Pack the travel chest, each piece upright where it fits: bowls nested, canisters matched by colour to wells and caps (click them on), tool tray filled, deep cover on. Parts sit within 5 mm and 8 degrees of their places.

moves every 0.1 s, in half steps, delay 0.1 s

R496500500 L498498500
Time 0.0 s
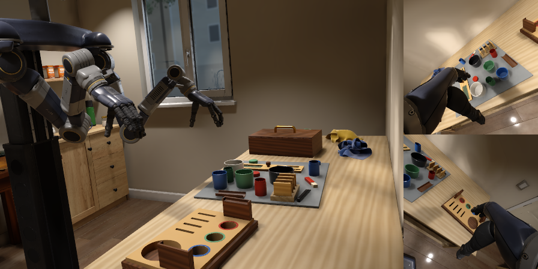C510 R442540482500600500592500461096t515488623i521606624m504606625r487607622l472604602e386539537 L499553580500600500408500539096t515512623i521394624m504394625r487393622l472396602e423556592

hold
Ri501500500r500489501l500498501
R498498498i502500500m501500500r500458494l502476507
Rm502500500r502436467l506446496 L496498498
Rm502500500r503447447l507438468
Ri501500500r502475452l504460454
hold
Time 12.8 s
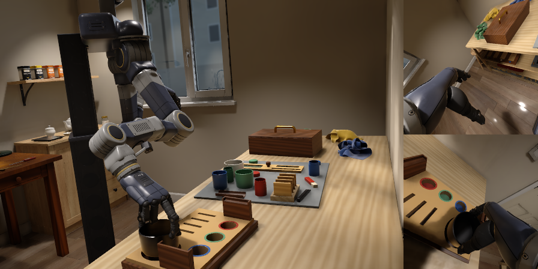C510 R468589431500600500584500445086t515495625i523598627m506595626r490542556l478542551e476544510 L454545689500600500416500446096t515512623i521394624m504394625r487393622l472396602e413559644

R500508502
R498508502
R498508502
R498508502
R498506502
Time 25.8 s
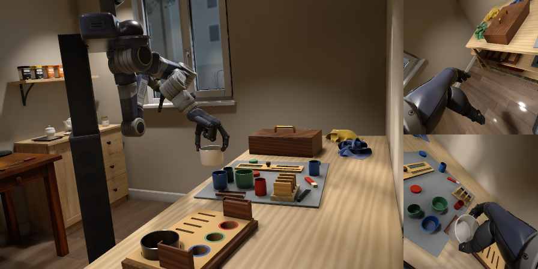C510 R503565522500600499595500469072t515501625i523588625m506588625r490542556l478542551e483507602 L454545689500600500416500446096t515512623i521394624m504394625r487393622l472396602e413559644

R463498402500510500500e562578379
R461500402500510500500e546572376
R461500402500508500500e532562371
R461502402500508500500e520550375
R461504402500510500500e508538380
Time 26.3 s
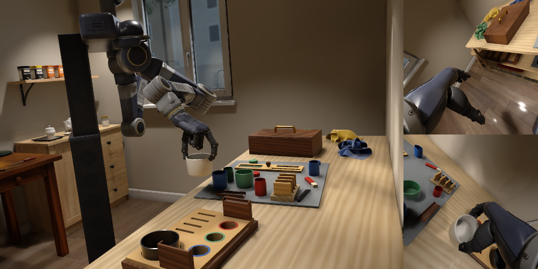C510 R492565495500600500592500461072t515501625i523588625m506588625r490542556l478542551e498529568 L454545689500600500416500446096t515512623i521394624m504394625r487393622l472396602e413559644

R461504402500510500500e500528386
R461506404500510498500e495518392
R461508404498510498500e493508398
R461510402498508500500e489502403
R463512404498508500500e484496409
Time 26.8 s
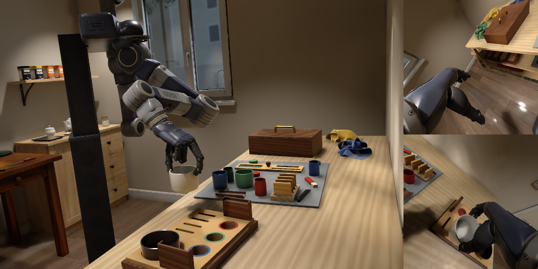C510 R482567468500600501588501453072t515501625i523588625m506588625r490542556l478542551e498536536 L454545689500600500416500446096t515512623i521394624m504394625r487393622l472396602e413559644

R463516404498508500500e482490415
R463520404498508500500e478488419
R464524408e474488425
R468530418496506500500e473490439
R475534435
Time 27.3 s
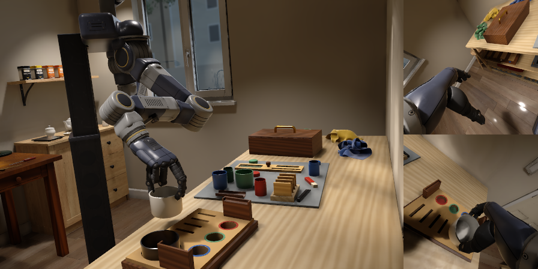C510 R472573442500600502585501448072t515501625i523588625m506588625r490542556l478542551e491533511 L454545689500600500416500446096t515512623i521394624m504394625r487393622l472396602e413560644

R484532457
R493526478498502500500
R496516492
hold
hold
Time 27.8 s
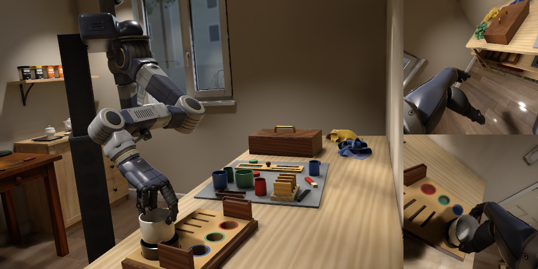C510 R468581431499600501584501446072t515501625i523588625m506588625r490542556l478542551e486533504 L454545689500600500416500446096t515512623i521394624m504394625r487393622l472396602e413560645

hold
hold
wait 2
R498498504
hold
Rt500521500m501490499r500501500
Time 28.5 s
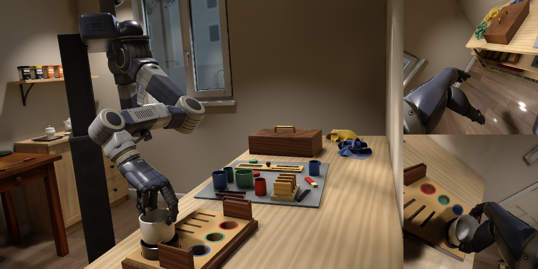C510 R468581431499600501584501446072t515501625i523588625m506588625r490542556l478542551e486533504 L454545689500600500416500446096t515512623i521394624m504394625r487393622l472396602e413560645

hold
hold
R500500500
R502502498
R502506500
